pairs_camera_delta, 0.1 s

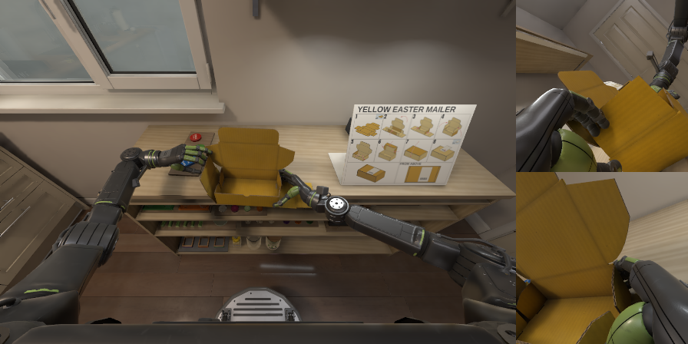R 60 60 643, -92 20 35, 4 -82 58, 96, tips 15 -22 117, 21 121 114, 4 115 121, -12 113 119, -28 110 98. L -207 -16 627, 77 35 54, -64 49 60, 39, tips 15 -20 125, 22 -75 126, 4 -73 125, -14 -109 122, -18 -32 65. Base. Head 0 49. Camera 1406, 0 -66 -75

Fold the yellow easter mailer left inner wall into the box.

R: position x=+0 y=+1 z=+0 rotation rx=-0.2 ry=-0.3 rz=-0.4 thumb thumb_x=-5 thumb_y=+13 thumb_z=+4 index index_x=+1 index_y=-4 index_z=+2 middle middle_x=+0 middle_y=-11 middle_z=+2 ring ring_x=+1 ring_y=-9 ring_z=+3 little little_x=+0 little_y=+1 little_z=+0 | L: position x=+2 y=+0 z=+0 rotation rx=+0.4 ry=-0.3 rz=-0.4 grip=+1 thumb thumb_x=+0 thumb_y=+0 thumb_z=+0 index index_x=+0 index_y=+0 index_z=+0 middle middle_x=+0 middle_y=-1 middle_z=+0 ring ring_x=+0 ring_y=-5 ring_z=-3 little little_x=+0 little_y=-1 little_z=-3 | base forward=+0 left=+0 turn_left=+0.0
